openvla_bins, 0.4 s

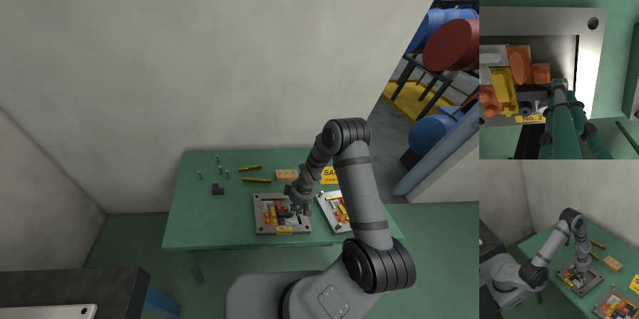R 255 252 907, 0 70 71, 72 -50 49, 21. Base. Camera 1696, 0 -70 -72

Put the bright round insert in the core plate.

128 129 128 128 128 128 63 128 128 128
